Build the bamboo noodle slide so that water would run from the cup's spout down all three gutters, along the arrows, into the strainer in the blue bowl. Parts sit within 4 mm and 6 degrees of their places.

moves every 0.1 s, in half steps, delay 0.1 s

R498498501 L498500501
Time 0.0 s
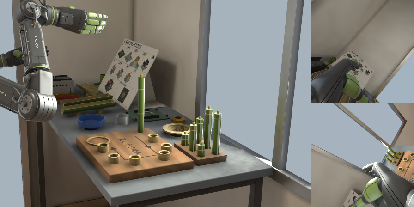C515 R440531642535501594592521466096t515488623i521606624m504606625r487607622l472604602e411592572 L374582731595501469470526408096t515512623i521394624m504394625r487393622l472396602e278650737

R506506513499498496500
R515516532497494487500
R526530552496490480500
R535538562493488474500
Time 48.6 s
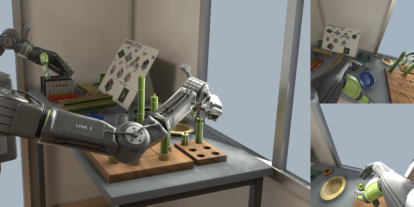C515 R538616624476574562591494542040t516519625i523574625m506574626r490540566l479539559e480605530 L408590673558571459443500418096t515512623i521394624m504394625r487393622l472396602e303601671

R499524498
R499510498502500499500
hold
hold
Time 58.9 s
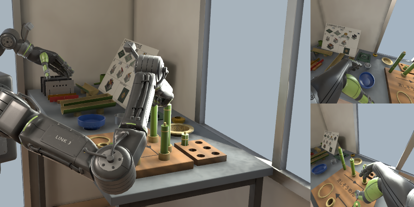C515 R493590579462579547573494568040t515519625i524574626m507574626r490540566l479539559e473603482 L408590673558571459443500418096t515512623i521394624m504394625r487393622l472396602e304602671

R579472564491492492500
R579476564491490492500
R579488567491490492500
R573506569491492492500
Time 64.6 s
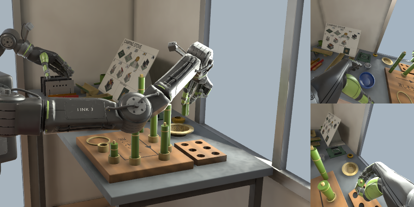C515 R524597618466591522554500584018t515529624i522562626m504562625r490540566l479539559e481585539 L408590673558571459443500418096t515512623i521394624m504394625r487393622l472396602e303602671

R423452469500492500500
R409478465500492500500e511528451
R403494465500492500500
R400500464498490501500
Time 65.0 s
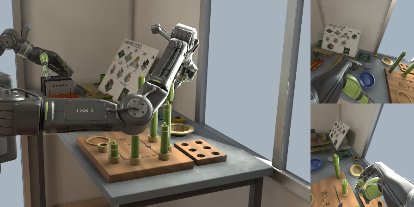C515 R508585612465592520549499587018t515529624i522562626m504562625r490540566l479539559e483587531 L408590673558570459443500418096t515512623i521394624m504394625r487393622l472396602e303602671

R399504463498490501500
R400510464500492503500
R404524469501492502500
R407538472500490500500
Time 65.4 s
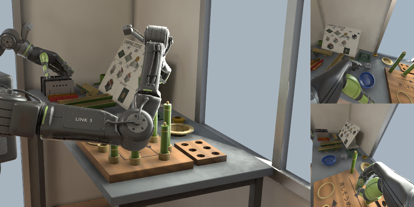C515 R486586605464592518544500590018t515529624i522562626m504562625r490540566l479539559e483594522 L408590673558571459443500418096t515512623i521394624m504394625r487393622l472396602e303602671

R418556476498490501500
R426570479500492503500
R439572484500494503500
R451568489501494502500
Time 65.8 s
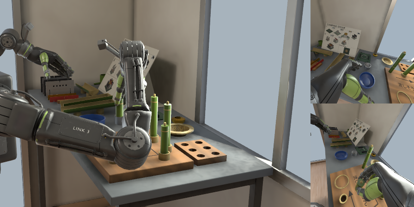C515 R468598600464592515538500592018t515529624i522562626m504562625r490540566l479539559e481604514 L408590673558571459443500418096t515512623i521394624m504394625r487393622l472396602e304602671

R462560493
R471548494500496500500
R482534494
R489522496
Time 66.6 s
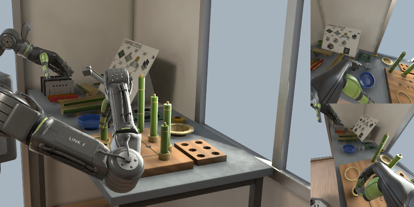C515 R457615597463592514535500594018t515529624i522562626m504562625r490540566l479539559e477614507 L408590673558571459443500418096t515512623i521394624m504394625r487393622l472396602e304602671

hold
R499504498
R497508497499498498500
R496510495
R496510495499500498500
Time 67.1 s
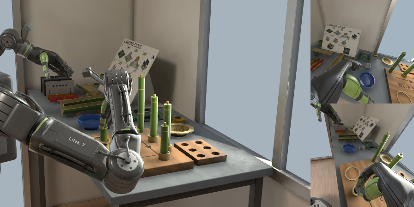C515 R457616597463592513534500594018t515529624i522562626m504562625r490540566l479539559e477615506 L408590673558571459443500418096t515512623i521394624m504394625r487393622l472396602e304602671

R497512497
R499512498
R499516498
R499516498
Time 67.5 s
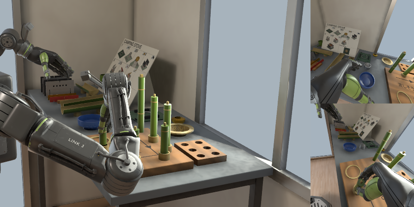C515 R456619597464592513534501594018t515529624i522562626m504562625r490540566l479539559e476616505 L408590673558571459443500418096t515512623i521394624m504394625r487393622l472396602e304602671

R499510498
hold
hold
hold
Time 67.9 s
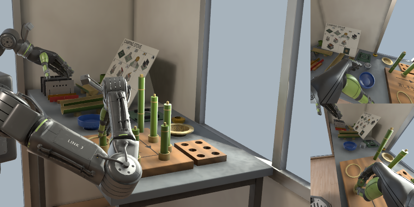C515 R456622597464592513534500594018t515529624i522562626m504562625r490540566l479539559e475617504 L408590673558571459443500418096t515512623i521394624m504394625r487393622l472396602e304602671

R502506499
R502512499
R499516498
R499514498
R499508498
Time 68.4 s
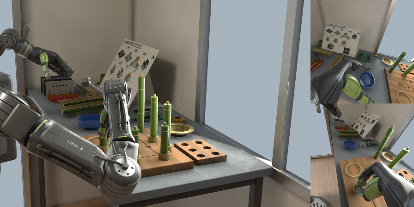C515 R456624597464592513534501594018t515529624i522562626m504562625r490540566l479539559e475618503 L408590673558571459443500418096t515512623i521394624m504394625r487393622l472396602e304602671

hold
hold
Rt500502501i498498499m500499501 Lt500501500i500498500
Ri498497499m500498501 Lt500507497i500492496m500495498r500498499
Rt500503502 Lt498514492i500486492m500487492r500491495l500495497
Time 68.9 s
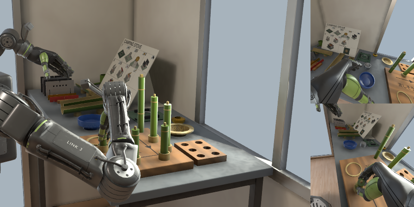C515 R456625597464592513534500594018t514529624i522562626m504562625r490540566l479539559e474618503 L408590673558571459443500418096t515512623i521394624m504394625r487393622l472396602e304602671

Rt501506500i499495498m501497499 Lt500520488i500480487m500484489r500488492l499491494
Rt502508499i500494498 Lt500517487i500481485m500485488r500480486l498484486
Rt502509497i500494498m501498498 Lt500511490i500488490l498484484
Lt500505494i500494493m500492493
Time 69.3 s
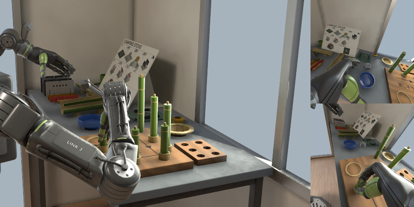C515 R456625597464592513534500594018t515528626i520562625m504561626r490540566l479539559e474618503 L408590673558571459443500418096t515531612i521376614m504378615r487380613l471388597e304602671

Lr500496496
Ll499496495
Rt500501500i500499500m499500500 Lt500496505i500505505m500504504r500506505l501504504
Rt500500501i500499500m500500501 Li500505505r500505504
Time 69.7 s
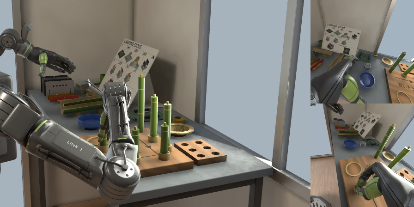C515 R456625597464592513534500594018t515528625i521562625m505561625r490540566l479539559e474619503 L408590673558571459443500418096t515536606i521370607m504370608r487370605l470378587e304602671

Rt500498500i500502500m500502500 Lt500496504i500505504r500505504
Rt500496500i499504500m500504500 Lt500496503i500505504m500504504r500504503
Rt500492499i500509500m500509500 Lt500496502i500504503m500504503
Rt500494499i502508500m501508500 Lt500496502m500503503
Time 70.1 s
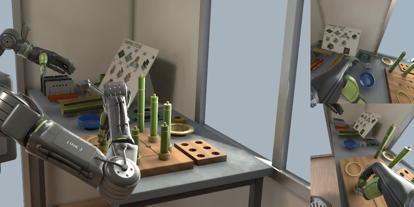C515 R456625597464592513534501594023t515526626i520564625m504563625r490540566l479539559e474619503 L408590673558571459443500418096t515532612i521376612m504375613r487376610l472385594e304602671

Rt500498499i503504500 Lt500499500i500502501m500501500
Rm502502500 Lt500493504i500506503m500503501
Lt500499501i500502501m500501501
R502498499t500501500 Lt500493504i500505503m500503502
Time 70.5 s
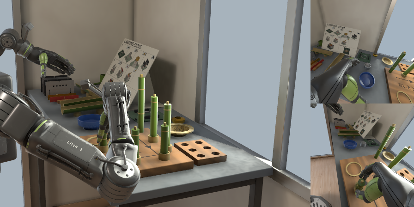C515 R456625597464592513534501594035t515521625i523571626m506571625r490540566l479539559e474619503 L408590673558571459443500418096t515528614i521381615m504379615r487378612l472385594e304602671

Lt500503498i500497498m500499500
Lt500503498
L509508498501504502500t500504498
L525526502504508505500
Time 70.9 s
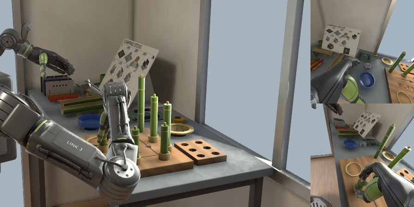C515 R456625597464592513534501594034t515522625i523571626m506571625r490540566l479539559e474619503 L408590673558571459443500418096t515526615i521381615m504380616r487378612l472385594e304602671

R500488497 L544542505508510509500
R502470496i501500500 L556556507510514512500
R506452489500502503500 L563564506510516512500
R514438477501506504500 L566568506510516512500
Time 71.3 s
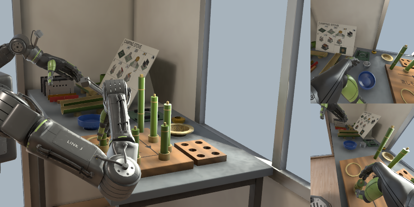C515 R457622597464592513534501594034t515522625i523571626m506571626r490540566l479539559e475617504 L416599674550576459436500423096t515527614i521380614m504379616r487378612l472385594e313607673

R523430462504512507500 L561564506512516511500
R529426445506520513500 L554556504511514509500
R534430436507526515500 L547548502509512508500
R537436433509528516500 L538538501510510505500
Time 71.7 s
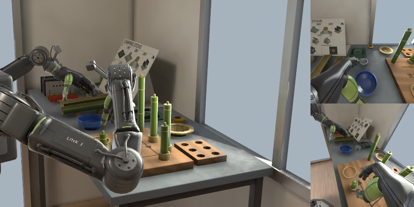C515 R461608589460590519543501590034t515522625i524571626m506571626r490540566l479539559e477610498 L429614676538583459427499431096t515527614i521380614m504379616r487378612l472385594e327613674

R536444440510526515500 L528528502508506503500
R531450447508522512500 L518520503504504502500
R523460456506518510500 L510510502501502502500
R517470467507514508500 L503504500
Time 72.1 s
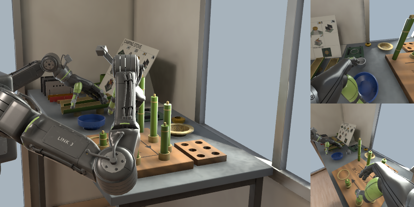C515 R469595577456583533560500580034t515522625i524571626m506571626r490540566l479539559e474604483 L436621677533586461423500436096t515527614i521380614m504379616r487378612l472385594e334615673

R510480478504508505500 L500500500
hold
R500496497
hold
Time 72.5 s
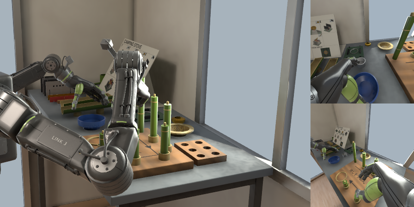C515 R472590572455581539565500576034t515522625i524571626m506571626r490540566l479539559e471601477 L437622677532586461423500436096t515527614i521380614m504379616r487378612l472385594e334616673

hold
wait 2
R497500503
L497496500
hold
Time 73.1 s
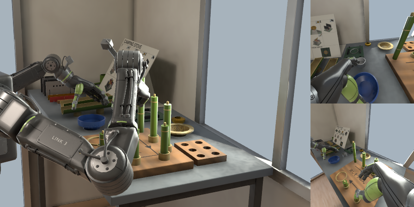C515 R472590572455581538565501576034t515522625i524571626m506571626r490540566l479539559e471601477 L437622677532586461423500436096t515527614i521380614m504379616r487378612l472385594e334616673

hold
hold
L497520500
L498542501503500500500
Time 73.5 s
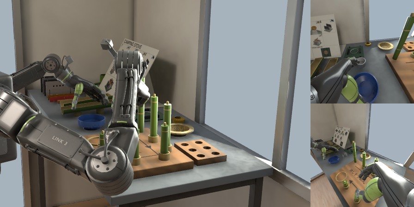C515 R472590572455581538565500576034t515522625i524571626m506571626r490540566l479539559e471601478 L437622677532586461423500436096t515527614i521380614m504379616r487378612l472385594e334615673

L498550501
L499548498
L499540498
L499526498
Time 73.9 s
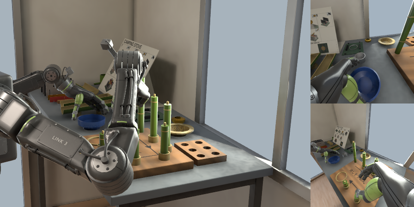C515 R472591572455581538565500576034t515522625i524571626m506571626r490540566l479539559e471601478 L437633677532587462423500436096t515527614i521380614m504379616r487378612l472385594e332619671

L497512500
L497504500
hold
hold
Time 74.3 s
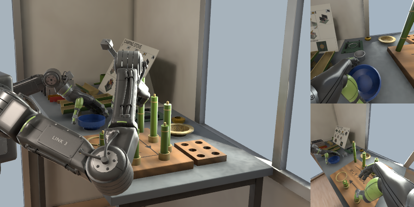C515 R472590572455581538565500576034t515522625i524571626m506571626r490540566l479539559e471601478 L436636677532587462423500436096t515527614i521380614m504379616r487378612l472385594e331621670

Lt500497502i500504503m500506504r500506504l500506505
Lt500488507i500510507m500512508r500512508l500511509
Li500510507m500512507r500512508l500511508
Lt500490505i500511507m500512505r500512506l500508505
Li500512505m500511502r500512503
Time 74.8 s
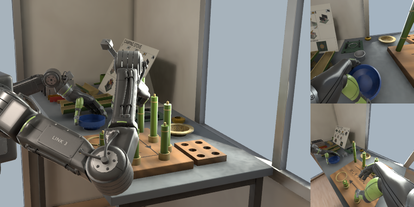C515 R472591572455581538565500576034t515522625i524571626m506571626r490540566l479539559e471601478 L436636677532587462423500436096t515517620i521389621m504390623r487389620l472395602e331621670

Lt501501499i500502500m500499500r500504501l499500500
Lt501494501i500506502m500499500l500499499
Lt501481504i499508502m500502500
Lt501478505i499511503m500505501
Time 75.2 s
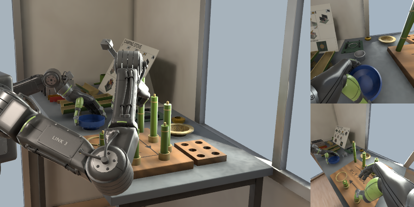C515 R472591572455581538565500576034t515522625i524571626m506571626r490540566l479539559e471601478 L436636677532587462423500436096t515515621i521392623m504394624r487396622l472397603e331621670

Lt501481504i499515504m500511502r500502500l500501501
L500498500t501477504i499520506r500506500l500504503
Lt500476503
hold
